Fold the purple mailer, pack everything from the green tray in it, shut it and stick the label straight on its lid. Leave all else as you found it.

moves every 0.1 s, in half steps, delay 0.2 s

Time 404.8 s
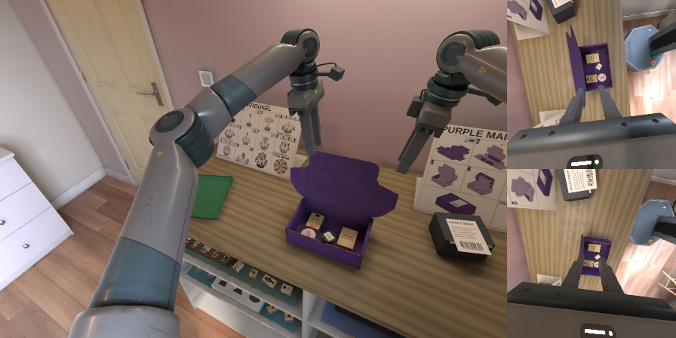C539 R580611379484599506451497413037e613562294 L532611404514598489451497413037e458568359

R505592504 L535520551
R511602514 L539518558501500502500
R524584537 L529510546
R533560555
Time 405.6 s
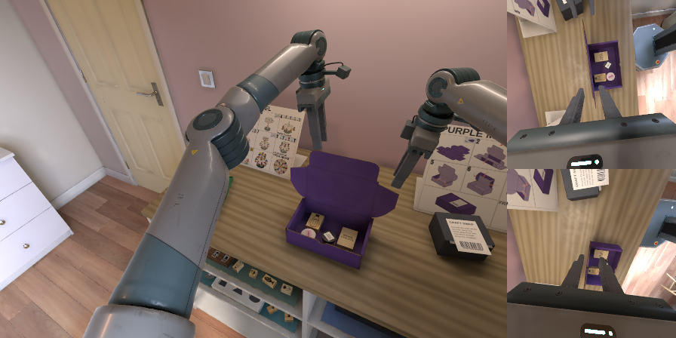C539 R584630386483598505451496413037e609573298 L538615415514598488451497413037e475568357

hold
hold
hold
hold
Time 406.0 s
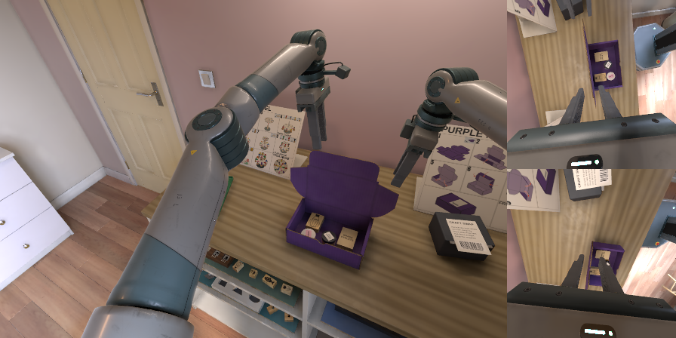C539 R585631388484598506451497413037e607574299 L538615415514598489451497413037e476568357

L498498494
R498496494 L501498490
hold
hold
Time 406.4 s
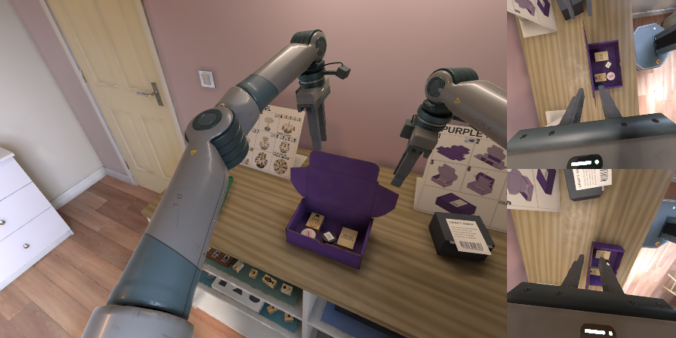C539 R585631388484599506451497413037e607574299 L538615415514598489451497413037e476568357

hold
hold
R500524493 L498528494
R500548493 L498558494
R500572493 L499586491
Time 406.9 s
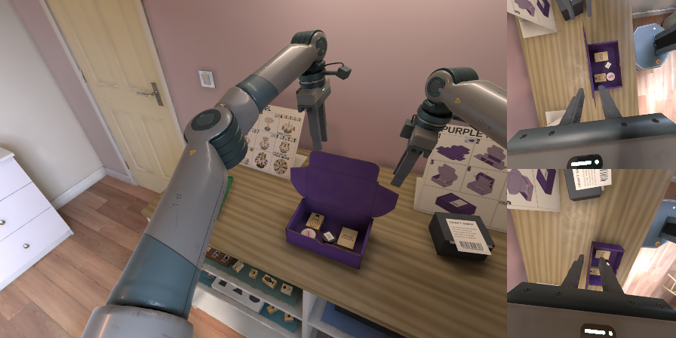C539 R585631388484599506451497413037e607573299 L538615414514598489451497413037e475568357

R500580493 L500590493e485552510
R500580493 L500568493
R501576490
R499554491
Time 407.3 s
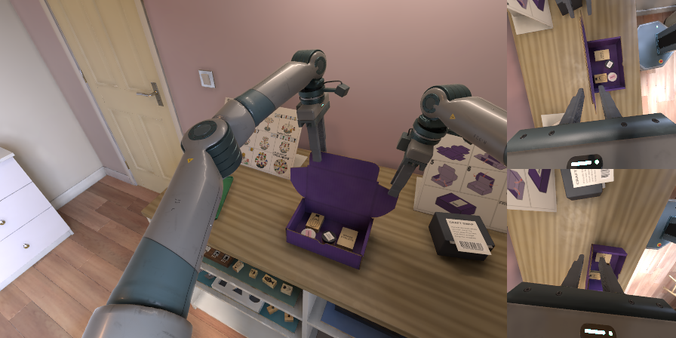C539 R585641388484599506451497413037e609578299 L538627414513598489451497413037e472575359

R500532493
L501500494
hold
hold
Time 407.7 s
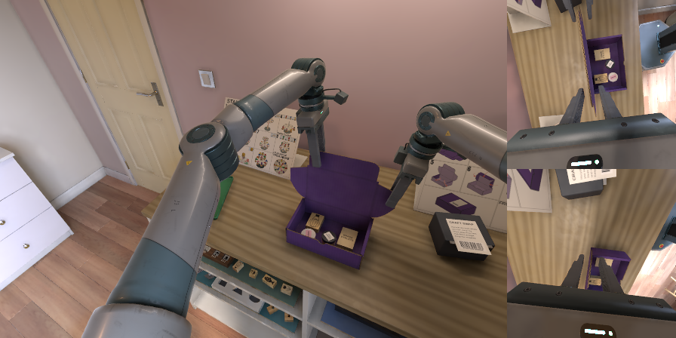C539 R585650387484599506451497413037e611584298 L538630414514598489451497413037e470577360

R500498496501500502463 L500498496500500500464
hold
hold
R500498496500500500500
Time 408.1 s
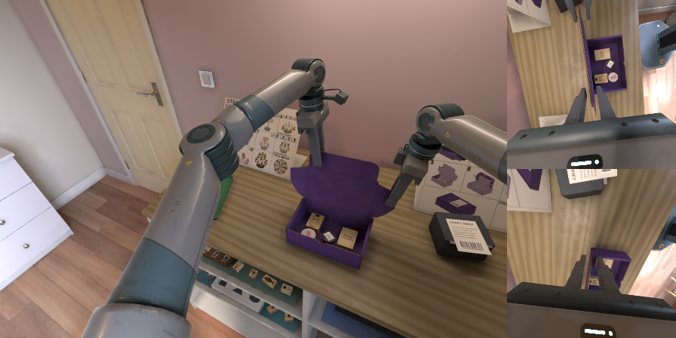C539 R585650387483598506451497413012e611584298 L538630414514598489451497413009e470577360

L500498496502500499500
L500498496513500494500
L497498492525500487500
L496500490535500480500
L492500488538500478500
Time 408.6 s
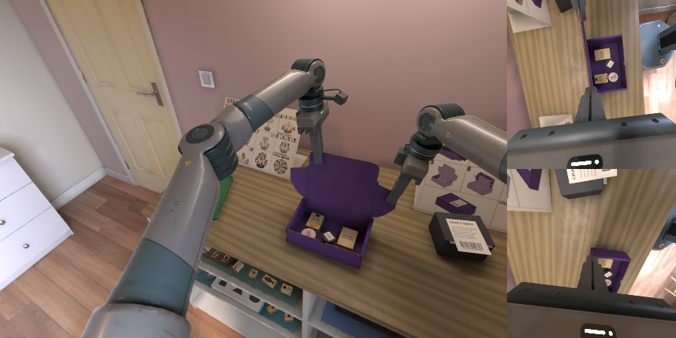C539 R585650387483598506451497413002e611584298 L538630414514598490451498413002e468577360

L494500487540500477500
L495500489542500476500e392524495
L497502488543500475500e400524492
L497502488542502473500e405528489
